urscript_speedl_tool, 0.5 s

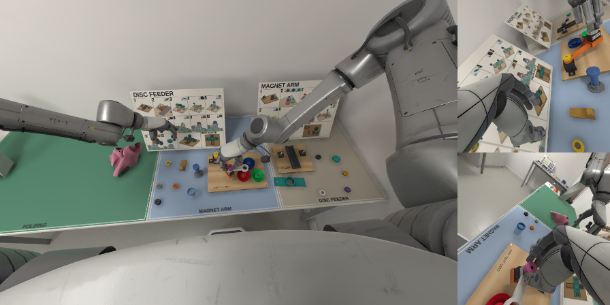R 6 567 296, 0 100 -1, -100 0 -8, 17, tips 16 33 134, 26 66 135, 7 67 135, -11 45 62. L -282 557 427, 1 100 0, -81 0 -58, 41, tips 14 -22 134, 25 -79 136, 7 -80 135, -11 -43 71. Base. Head -5 57. Camera 689, 0 84 54, 100 0 0

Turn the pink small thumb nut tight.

speedl(in_tool([-0.001, 0.000, 0.000, 0.01, -0.01, 2.00]), a=5) # right
rq_move(248) # right
set_thumb([0.000, 0.000, 0.000]) # right
set_index([0.000, 0.000, 0.000]) # right
set_middle([0.000, 0.000, 0.000]) # right
set_ring([0.000, 0.003, -0.003]) # right
speedl(in_tool([0.000, 0.000, 0.000, 0.00, 0.00, 0.00]), a=5) # left
rq_move(154) # left
set_thumb([0.000, 0.000, 0.000]) # left
set_index([0.000, 0.000, 0.000]) # left
set_middle([0.000, 0.000, 0.000]) # left
set_ring([0.000, 0.000, 0.000]) # left
set_base([0.000, 0.000, 0.000])
set_head([0.00, 0.00])
